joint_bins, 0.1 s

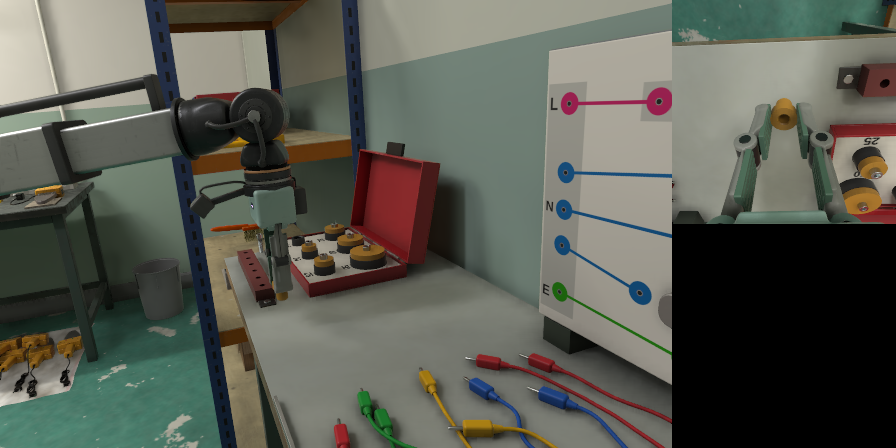R joints 21 96 131 132 0 -96 -20, 722 -256 70, 0 -1 -100, 1 100 -1, 23. Torso joints 524. Camera 611 -871 310, 30 92 -26, 94 -33 -8

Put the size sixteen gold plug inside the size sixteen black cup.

121 129 128 128 128 127 135 0 128
